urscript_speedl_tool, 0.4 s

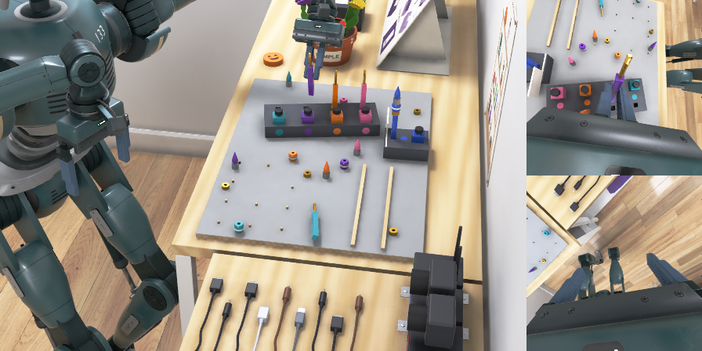R -288 878 1211, 0 100 0, -60 0 -80, 110. L 104 1012 1771, -17 78 -60, -96 0 28, 11. Base. Camera 1967, 0 59 81, 100 1 0

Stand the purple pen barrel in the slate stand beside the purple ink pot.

speedl(in_tool([0.000, 0.000, 0.000, 0.00, 0.00, 0.00]), a=5) # right
rq_move(0) # right
speedl(in_tool([-0.100, 0.041, 0.004, 0.35, 0.46, -0.37]), a=5) # left
rq_move(255) # left
set_base([0.000, 0.000, 0.000])
